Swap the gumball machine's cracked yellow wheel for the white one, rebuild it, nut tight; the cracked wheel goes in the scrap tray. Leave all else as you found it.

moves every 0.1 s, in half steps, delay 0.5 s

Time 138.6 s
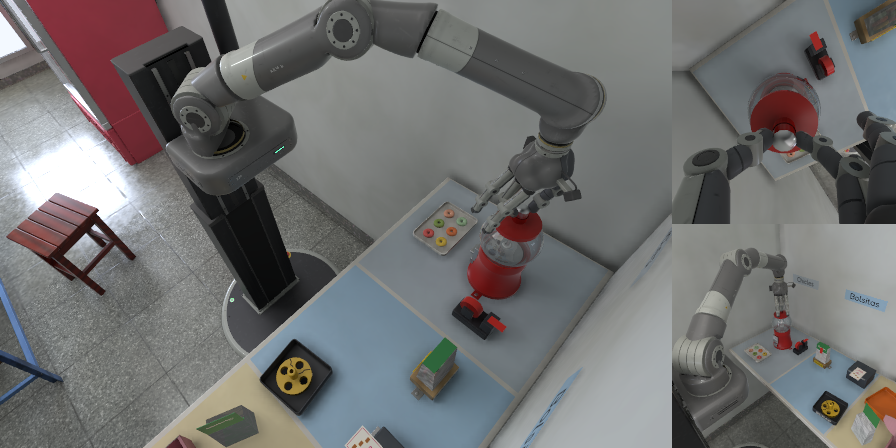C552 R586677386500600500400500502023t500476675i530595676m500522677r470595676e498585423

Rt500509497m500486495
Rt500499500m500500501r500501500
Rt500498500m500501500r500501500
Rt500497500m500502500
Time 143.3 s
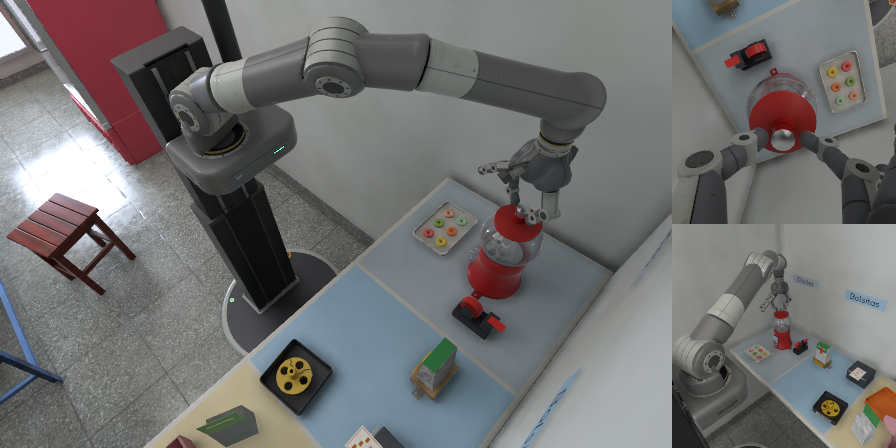C552 R586676386499600500470500595037t500469676i530625657m500529678r470622659e491587398

Rt500504500
Rt500501500m500500501
Rt500510497i500497503m500485495r500501499
Rt500520492i500494505m500469487r500497502
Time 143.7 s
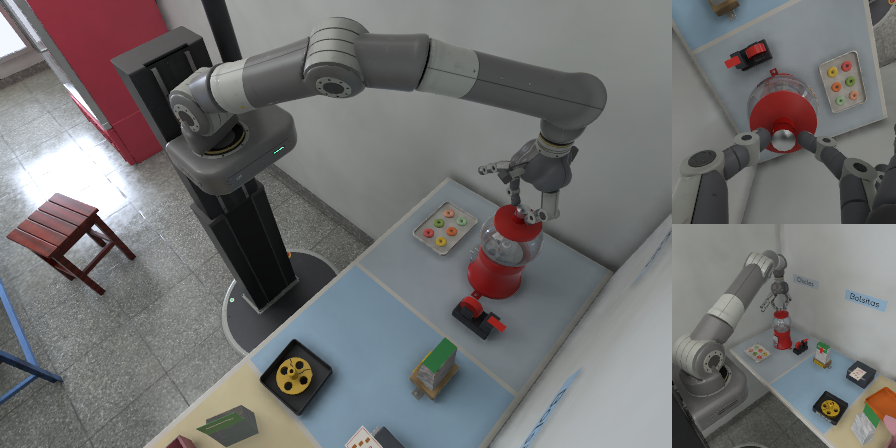C552 R586676386499600500470500595030t500472676i530625657m500526678r470622659e491587398

Rt500525489i500493506m500463481r500493505
R500498500499506498500t500523490i500492506m500467484r500492506
R500498500499542498500t500522491i500492506m500468485r500495504
R500498500500580500500t500521492i500492506m500469486r500498501
R500498500500596500500i500492505m500470487
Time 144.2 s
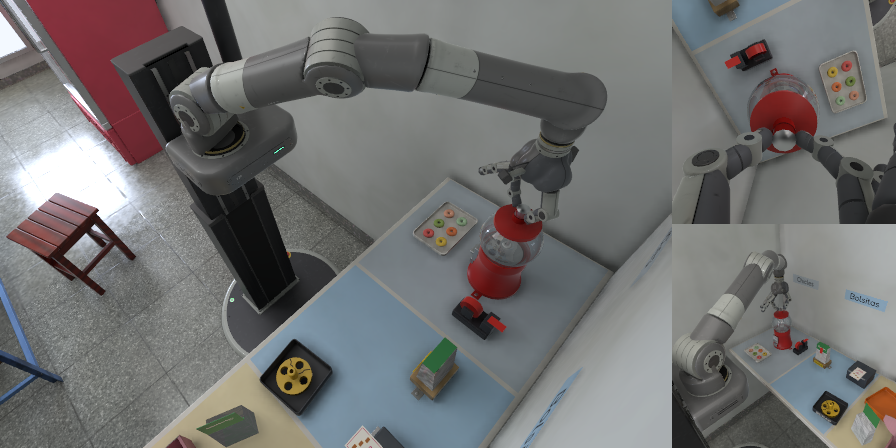C552 R586676386499600500470500595024t500475676i530622659m500522678r470620661e491587398

R500498500500598500500t500520493i500492505r500499500
R500498500500598500500i500492505m500471487r500495503
R500498500500598500500i500492505r500493504
R500498500500598500500t500519493i500492504m500472488r500493504
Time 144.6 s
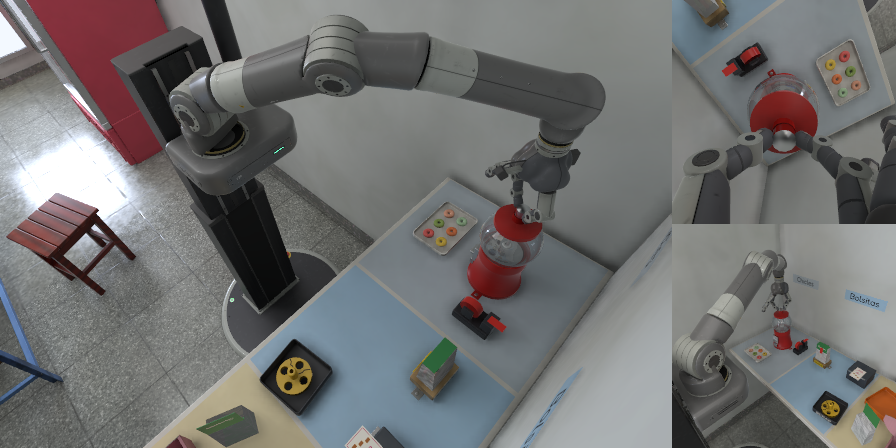C552 R586677386500600500501500600023t500476675i530613666m500522677r470609670e491586399

R500498500500598500500i500493504
R500498500500600500500t500518493i500494503m500473489r500496502
R500498500500600500500m500474489
R500498500500598500500r500497501
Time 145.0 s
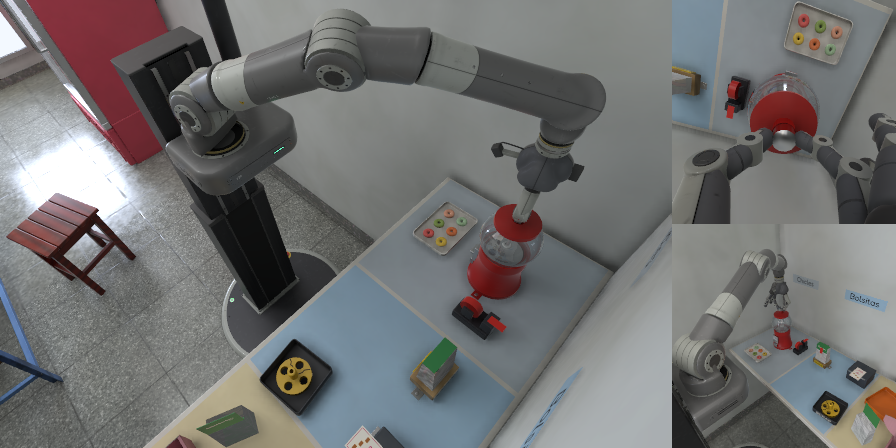C552 R586676386499600500570500572023t500476675i530603672m500522677r470605672e492585402

R500498500500598500500
R498498501499598498500i500499500r500497501
R498498501499598498500r500497501
R500498500500600500500
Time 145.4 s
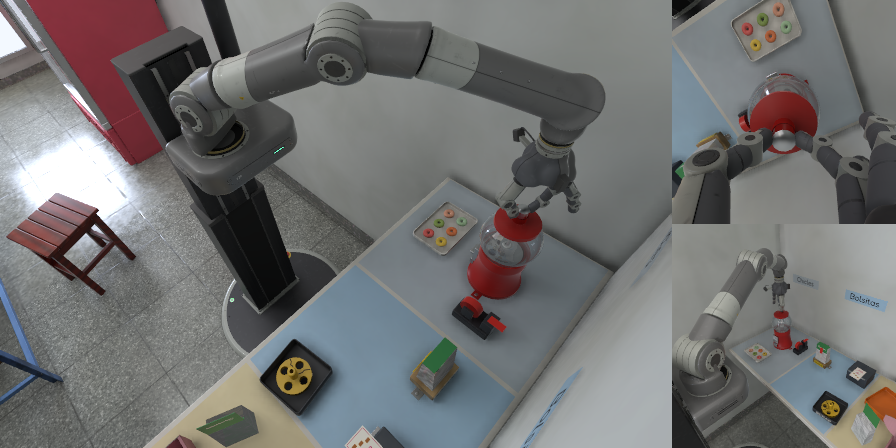C552 R586677386500600501600500504023t500475675i530596676m500522677r470600674e493584406

R500498500500604500500
R500498500500604500500
R500498500500602500500e503500510
R500498500500602500500
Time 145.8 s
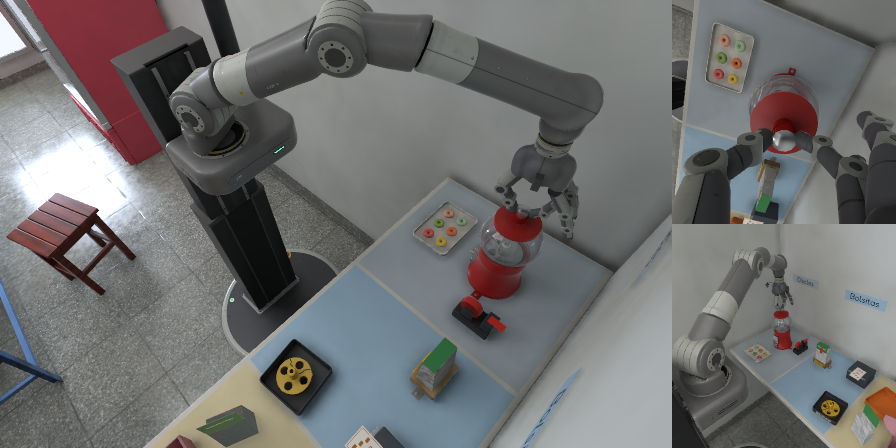C552 R586677386501600500575500434023t500476675i530594676m500522677r470596676e493582409

R500498500500604500500
R498498501500604500500
R498498501500604500500
R498498501500584500500
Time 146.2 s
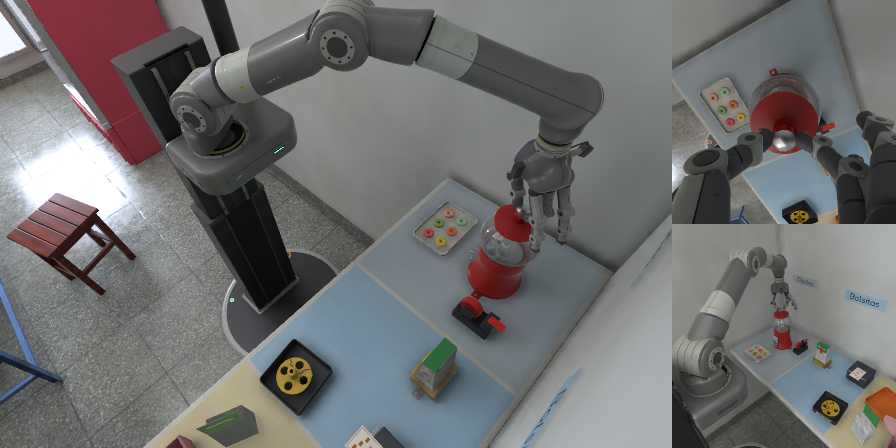C552 R586677386500600500507500400023t500476675i530594676m500522677r470595676e494582413

R500498500500544500500
hold
R498498501
hold
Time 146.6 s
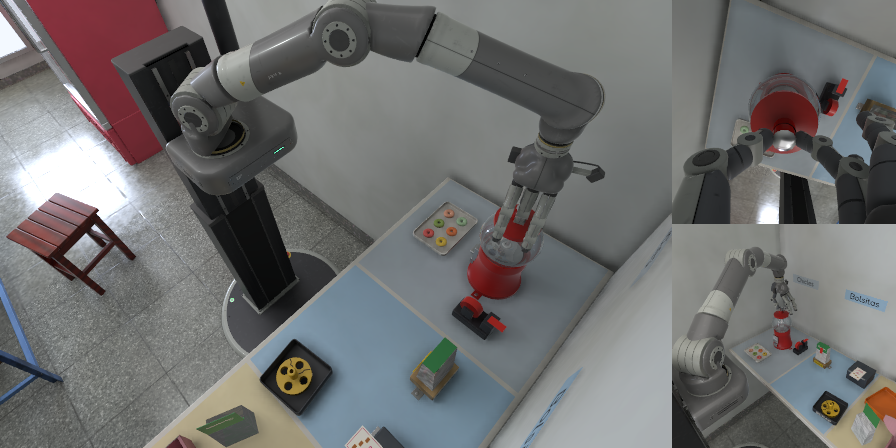C552 R586677386500600500434500425023t500476675i530594676m500522677r470595676e496583417

R498498501500522500500
R498498501500562500500
R497498503500580500500
R497498505500552500500
R496498508500518500500t500517494m500476490
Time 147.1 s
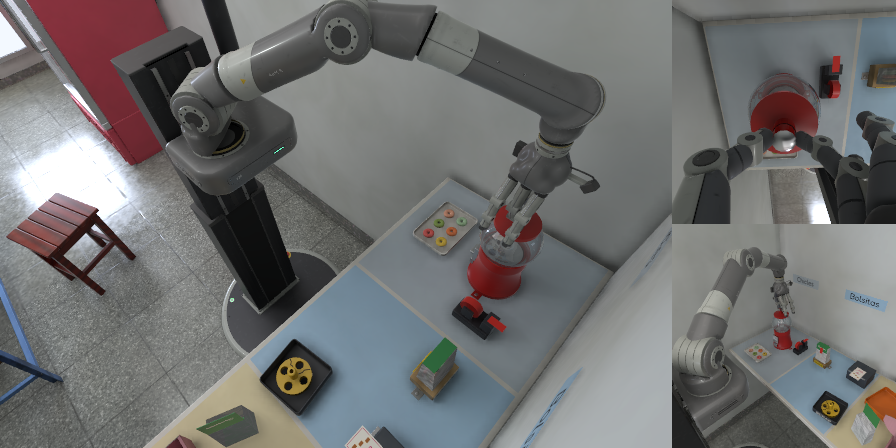C552 R586677385500600500421500439023t500476675i530594676m500522677r470595676e496583418

hold
hold
Rt500511496m500484494
Rt500503499m500496499
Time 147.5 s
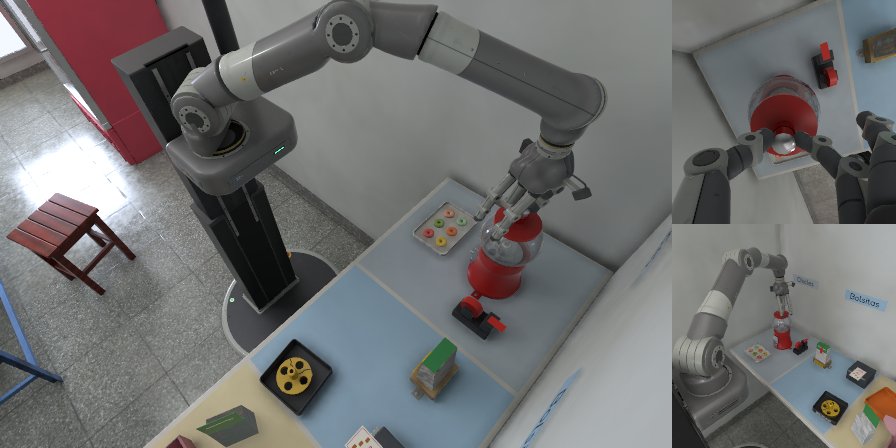C552 R587677384500600499403500475022t500476675i530594676m500521677r470595676e497583420

Rt500499500m500501500
R498500507t500498500m500502500
Rt500497500m500503500
Rt500495500i500504498m500505500r500504498
Rt500486500i500515492m500515500r500515492
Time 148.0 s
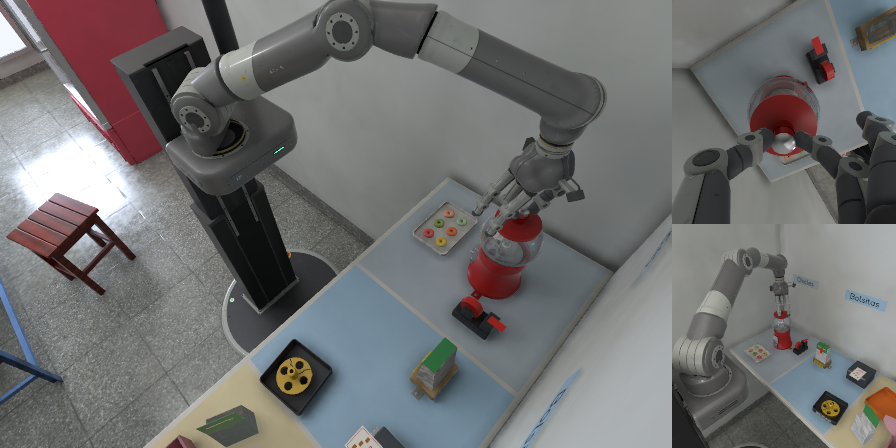C552 R586677385500600499403500478024t500475675i530594676m500522678r470595676e497583421

Rt500485500i500520489m500515500r500520489
Rt500489500i500520488m500511500r500519488
Rt500494500i500516489r500515489
Ri500510492r500510492
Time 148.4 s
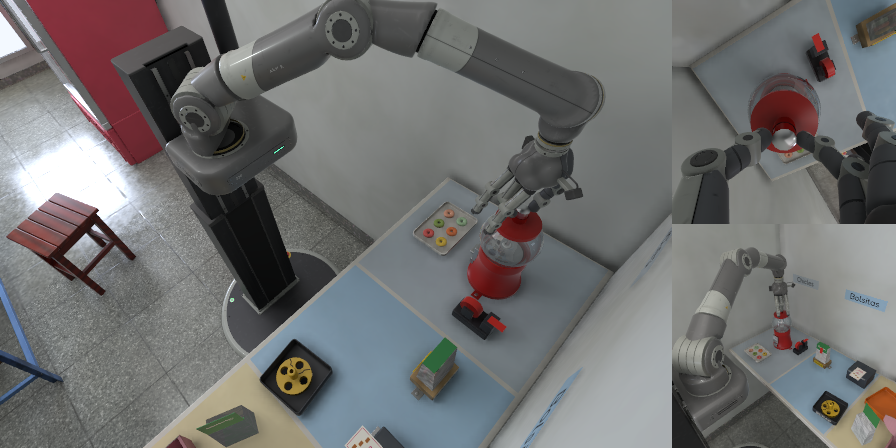C552 R586677386500600499402500478031t500472676i530595676m500526678r470595676e497583421

Ri500506495r500507494
R500492500i500503497
R500470500i500503497
R497450500499496498500r500501499
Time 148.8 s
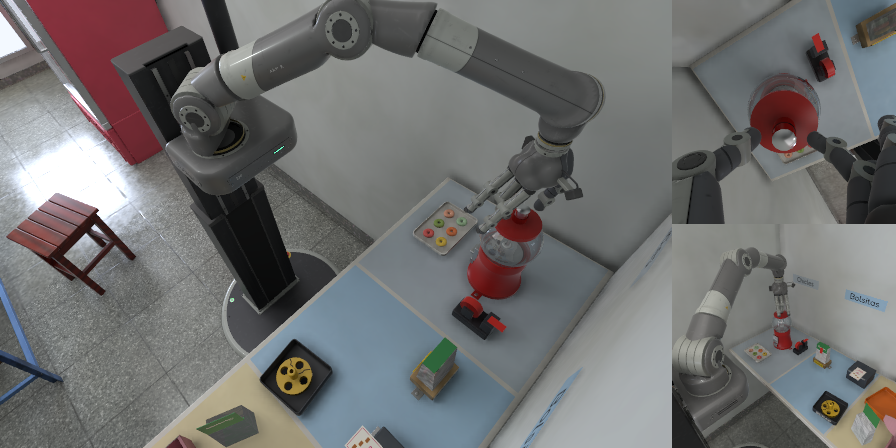C552 R586677386500600499402500478058t500459676i530618663m500540678r470617663e497583421

R491440502492482491500i500504496
R481442506487468482500
R468448512483462477500
R456458514482460479500
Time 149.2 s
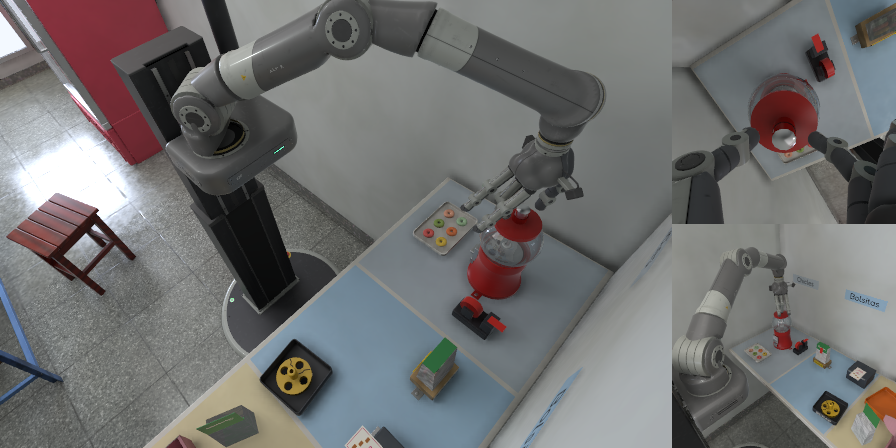C552 R586674386500600499402500478059t500458676i530622660m500540678r470624657e496582421

R446466514482462479500
R439476518483462480500
R430482520483462480500
R425486519483462480500
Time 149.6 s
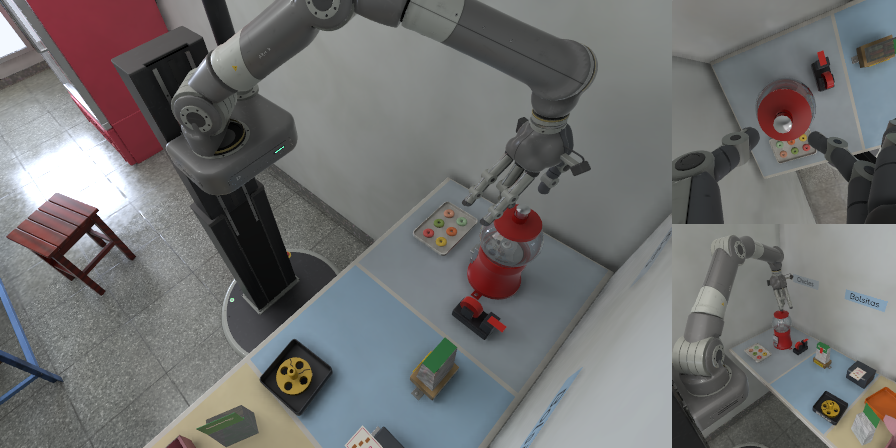C552 R583662387513599492410508458059t500458676i530622660m500540678r470624657e485565426

R423488521483462480500
R438490516486468483500
R461494510491480489500
R483498504496490495500
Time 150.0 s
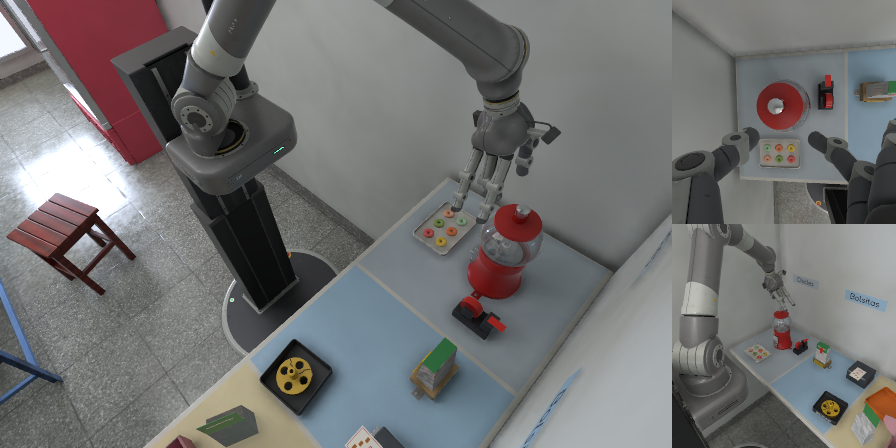C552 R570656390532593485428514432059t500458676i530622660m500540678r470624657e465546430

hold
R500500500
hold
hold
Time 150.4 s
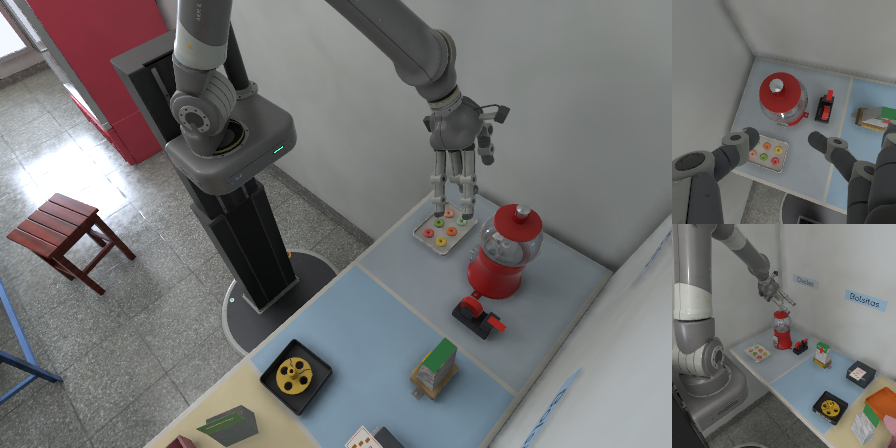C552 R557653394548586485448514415059t500458676i530622660m500540678r470624657e448537430

hold
hold
R502502499
hold
hold
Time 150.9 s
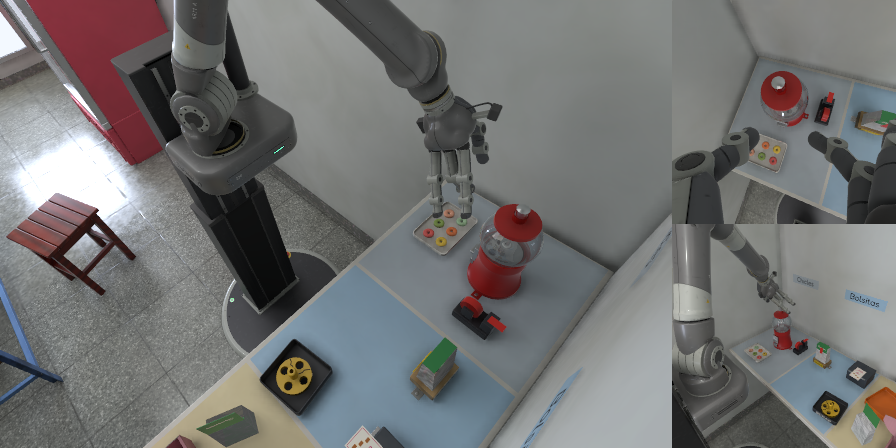C552 R557653394548586485450514415059t500458676i530622660m500540678r470624657e447537430

hold
hold
hold
hold
hold
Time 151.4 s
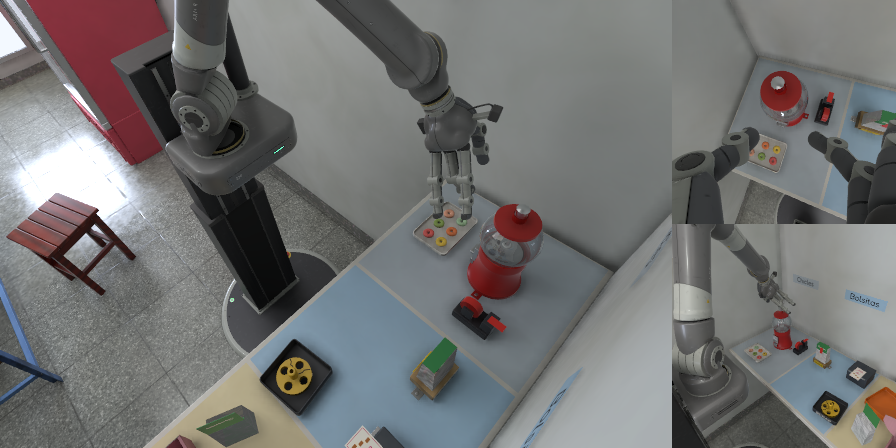C552 R557653394548586485450514415059t500458676i530622660m500540678r470624657e447537429

hold
hold
hold
hold
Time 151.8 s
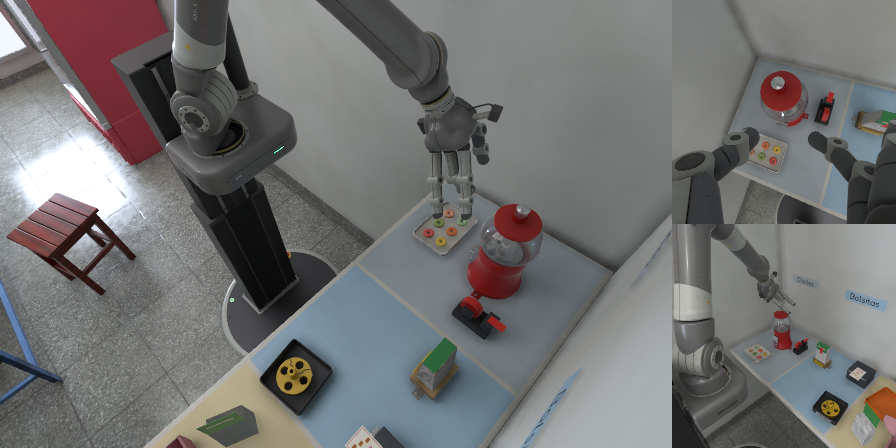C552 R557653394548586485450514415059t500458676i530622660m500540678r470624657e447537429

hold
hold
hold
hold
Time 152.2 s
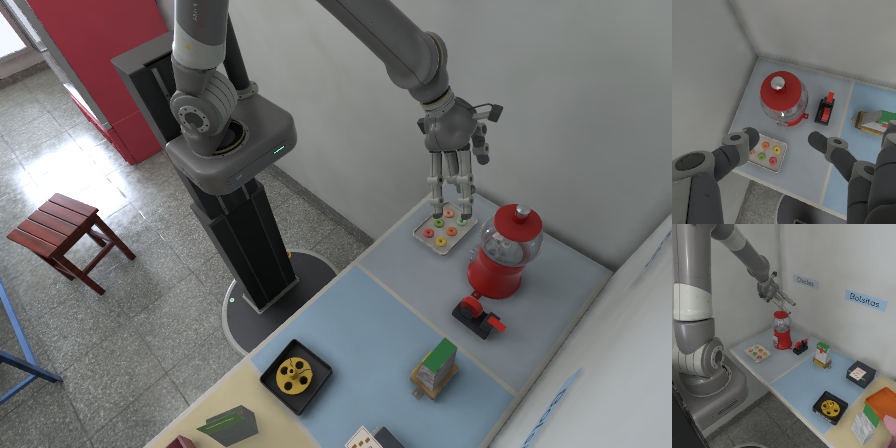C552 R557653394548586485450514415059t500458676i530622660m500540678r470624657e447537429

done
